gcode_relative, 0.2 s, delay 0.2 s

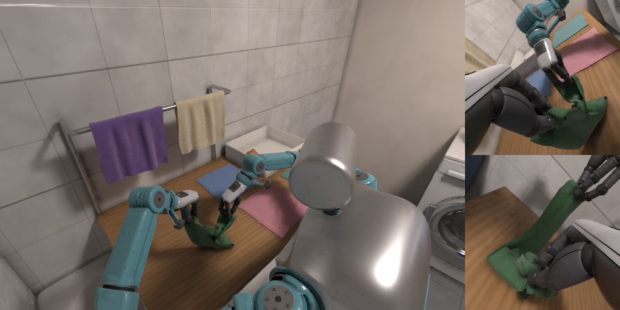R 472 -16 105, 4 19 -98, 19 96 19, 1, tips 15 35 125, 21 50 126, 3 51 127. L 485 137 206, 4 -17 -99, -21 96 -17, 0, tips 15 -35 125, 22 -50 125, 4 -48 125. Base. Camera 30 456 762, 57 -64 -51, -75 -66 -1

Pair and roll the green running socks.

T1 G91 G1 X1.1 Y-8.4 Z24.1 A-0.4 B0.0 C1.8 S0.0
T2 G91 G1 X0.0 Y2.4 Z8.3 A0.0 B0.0 C-0.7 S0.0
